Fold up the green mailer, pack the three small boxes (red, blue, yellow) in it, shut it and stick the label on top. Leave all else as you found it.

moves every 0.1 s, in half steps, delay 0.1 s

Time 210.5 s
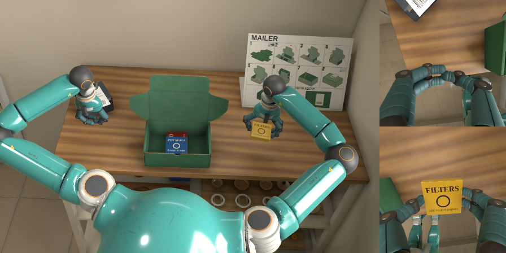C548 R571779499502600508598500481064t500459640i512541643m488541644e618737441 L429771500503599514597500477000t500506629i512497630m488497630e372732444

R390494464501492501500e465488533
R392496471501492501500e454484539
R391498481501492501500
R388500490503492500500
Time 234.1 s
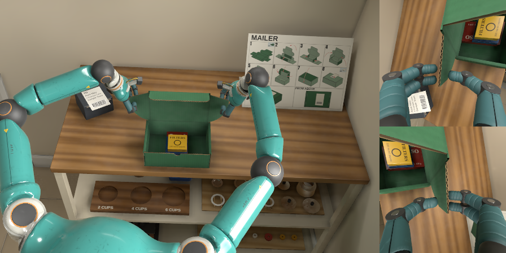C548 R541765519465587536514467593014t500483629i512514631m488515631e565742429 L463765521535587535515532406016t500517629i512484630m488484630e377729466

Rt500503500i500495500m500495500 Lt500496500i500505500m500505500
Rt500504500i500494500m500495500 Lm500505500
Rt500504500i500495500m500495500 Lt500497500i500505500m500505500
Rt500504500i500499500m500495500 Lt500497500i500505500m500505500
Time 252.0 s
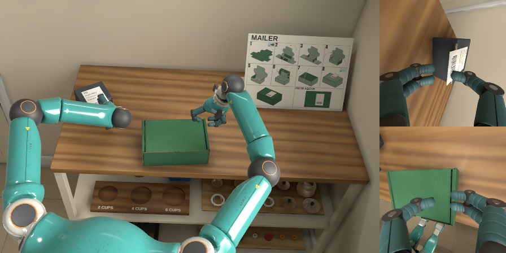C548 R525778508468593517594530513026t500478629i512521631m488521631e564745431 L429791536459558570471418550027t500523629i512479631m488479631e386732469

L485500524
hold
hold
Lt500497500i500503500m500503500
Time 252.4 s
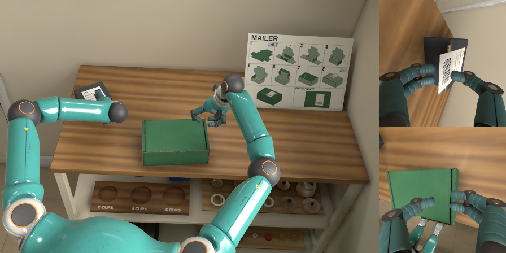C548 R525778508468593517594530513026t500478629i512521631m488521631e564745431 L426791540459558570471418550026t500522629i512479631m488479630e386733469

Lt500495500i500505500m500505500
Li500505500
Lt500496500i500505500m500505500
Lt500497500i500505500m500505500
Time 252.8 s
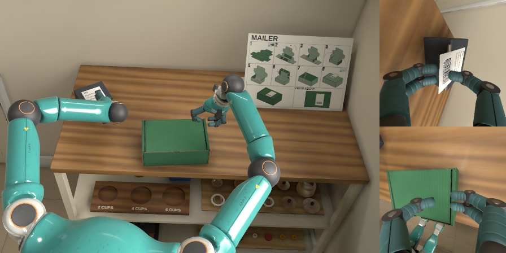C548 R525778508468593517594530513026t500478629i512521631m488521631e564745431 L426791540459558571471418550016t500517629i512484631m488484630e386733469

Li500505500m500505500
Lt500497500i500505500m500505500
Lt500497500i500505500m500505500
Lt500496500i500505500m500505500
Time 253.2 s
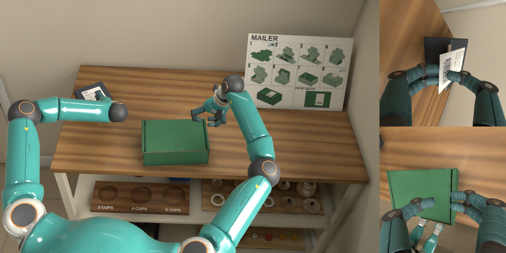C548 R525778508468593517594530513026t500478629i512521631m488521631e564745431 L426791540459558571471418550008t500514630i512490631m488490631e386733469

Lt500496500i500505500m500505500
Lt500496500i500505500m500505500
Lt500500499i500501499m500500499
Lt500498498i500502498m500501498
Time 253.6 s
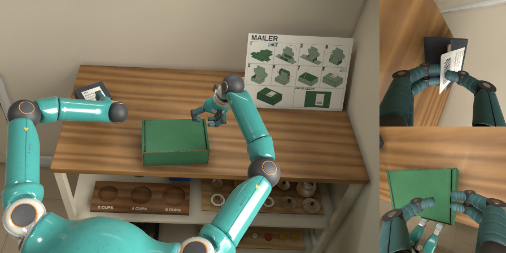C548 R525778508468593517594530513026t500478629i512521631m488521631e564745431 L427791540459557571471418549002t500512630i512493631m488493631e386733469

Lt500496496i500503497m500502497
Lt500495497m500503498
Li500504498
hold
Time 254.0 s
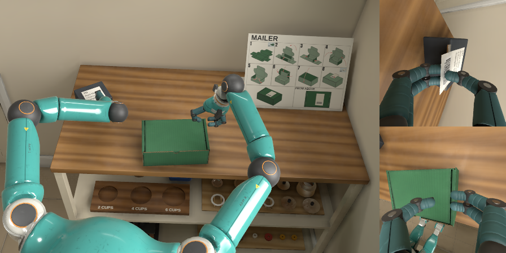C548 R525778508468593517594530513026t500478629i512521631m488521631e564745431 L426791540459557571471418549002t500512629i512494630m488494630e386733469

hold
L501484499t500495497
L501466499
L503452497t500495498m500503499
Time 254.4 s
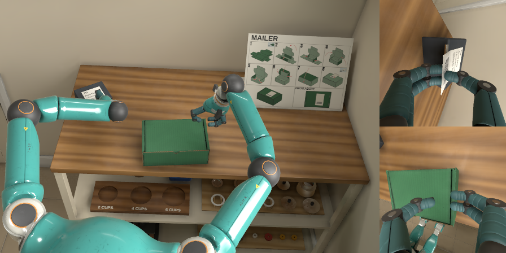C548 R525778509468593516594530513026t500478629i512521631m488521631e563745431 L426788540459558570471418550000t500510628i512495630m488495629e385731469

L506446494
L505442491e497468489
L507440490t500497499i500503499m500503499e500466489
L505438489e500468489
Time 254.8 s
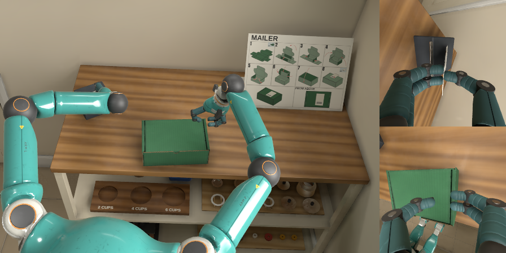C548 R525778508468593517594530513026t500478629i512521631m488521631e564745431 L428776538459558571471418550000t500509628i512495630m488495630e385725467

L505442489
L504464493m500503499
hold
hold
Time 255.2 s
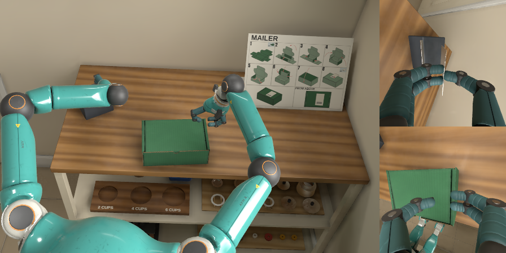C548 R525778508468593517594530513026t500478629i512521631m488521631e564745431 L428768536459558571471418550000t500509628i512495630m488495630e384722465

hold
B500499501
B500495508
B501488520
